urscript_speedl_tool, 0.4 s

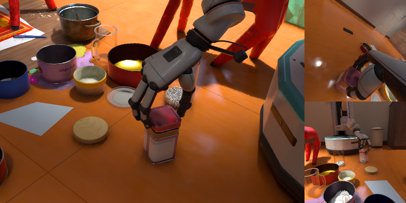R 67 572 685, 0 100 0, -92 0 -40, 75, tips 22 18 177, 34 114 178, 9 115 178, -14 61 79, -31 59 72. Camera 713, 4 61 79, 100 -7 0

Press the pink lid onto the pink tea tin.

speedl(in_tool([0.000, 0.001, 0.044, 0.00, 0.00, 0.00]), a=5)
rq_move(141)
set_thumb([0.000, 0.000, 0.000])
set_index([0.000, 0.000, 0.000])
set_middle([0.000, 0.000, 0.000])
set_ring([0.000, 0.000, 0.000])
set_little([0.000, 0.000, 0.000])
